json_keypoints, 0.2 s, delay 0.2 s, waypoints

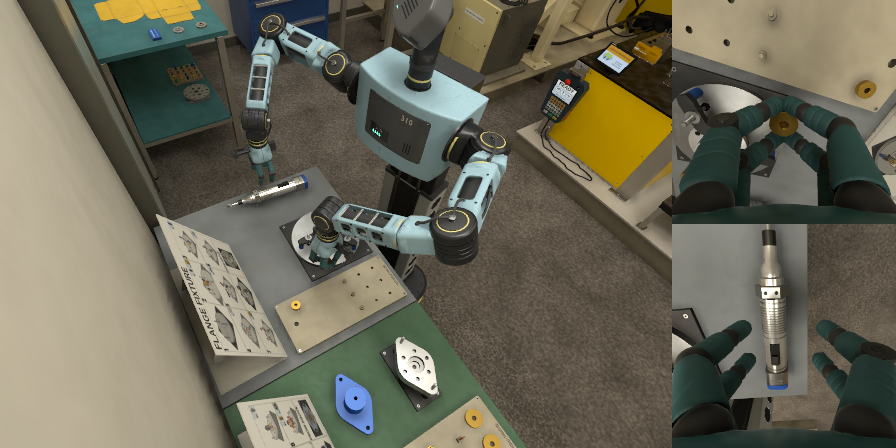R 317 -350 101, 0 0 -100, -36 -93 0, 59, tips 19 -38 131, 19 38 131, -19 37 131, -19 -38 131. L 412 44 104, 0 0 -100, 100 3 0, 0, tips 19 5 130, 19 -7 130, -19 -5 130, -19 6 130. Base. Camera 845 428 1079, -45 -38 -81, -69 72 5
{"right": {"points": [317.5, -349.3, 220.6, 331.3, -312.6, 100.5, 303.1, -386.4, 100.7], "thumb": [18.6, -37.6, 131.2], "index": [18.6, 37.6, 130.9], "middle": [-18.6, 37.4, 130.8], "ring": [-18.6, -37.7, 130.8]}, "left": {"points": [411.6, 43.5, 223.9, 421.8, 43.8, 103.9, 401.8, 43.3, 103.9], "thumb": [19.1, 5.1, 129.6], "index": [18.6, -6.8, 129.9], "middle": [-18.6, -5.5, 130.2], "ring": [-18.6, 6.0, 130.2]}, "base": [0.0, 0.0, 0.000]}

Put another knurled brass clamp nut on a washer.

{"right": {"points": [317.1, -349.2, 220.2, 331.2, -312.2, 100.1, 302.7, -386.5, 100.3], "thumb": [18.3, -38.0, 130.6], "index": [18.6, 38.5, 130.9], "middle": [-18.6, 38.1, 130.9], "ring": [-18.6, -38.3, 130.8]}, "left": {"points": [372.3, -59.3, 220.2, 378.9, -51.8, 100.2, 365.4, -67.7, 100.3], "thumb": [18.8, -2.9, 126.0], "index": [18.6, 7.4, 122.6], "middle": [-18.6, 8.4, 122.4], "ring": [-18.6, -8.8, 122.4]}, "base": [0.1, -0.2, 0.001]}
